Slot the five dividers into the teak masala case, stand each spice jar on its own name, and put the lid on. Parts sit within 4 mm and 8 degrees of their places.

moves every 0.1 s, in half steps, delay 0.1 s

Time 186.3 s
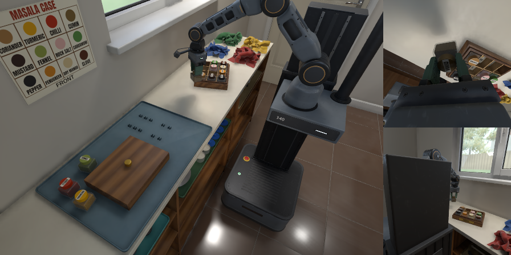C544 R509644507501600499453501588035e577552477

R528502630502444501500
R528504630502444501500
R530506631500444500500
R531508629502444501500
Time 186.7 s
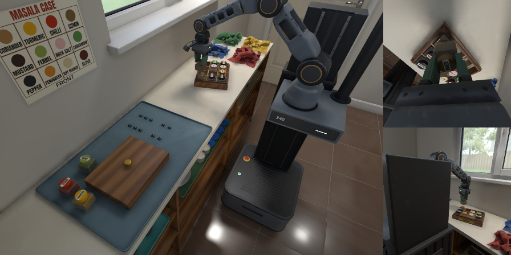C544 R515644534500600500422500563035e578557489

R529510628502446501500
R528510624502448501500
R525510606500458500500
R518512584500468500500
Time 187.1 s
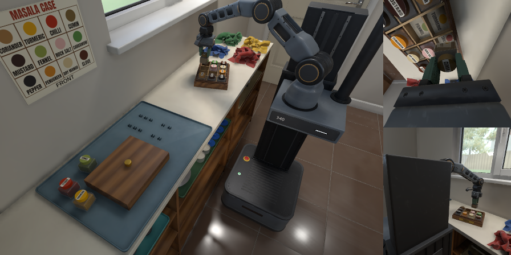C544 R522646560501600500404501529035e579567503

R510512555502480501500
R506510531502490501500
R503504511
R501500502
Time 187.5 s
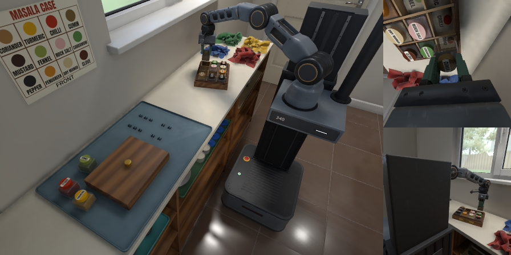C544 R524648571500600500401500517035e579577510

hold
hold
R500506500
R499516502500498500500
R499526502
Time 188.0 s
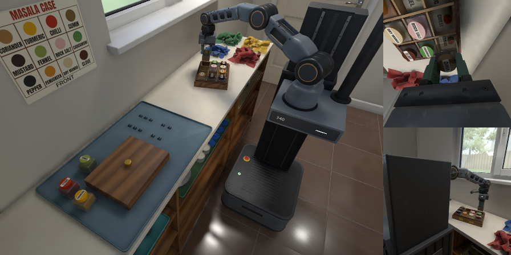C544 R524649571501600500401500517035e579577510

R499532502
R500536500
R500538500
R500538500
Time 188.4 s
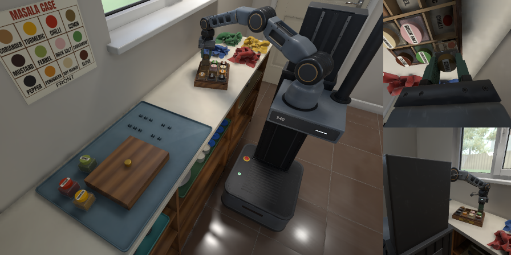C544 R524657571501600500401500516035e578581512

R500538500
R500530500
R500518500
R501510498
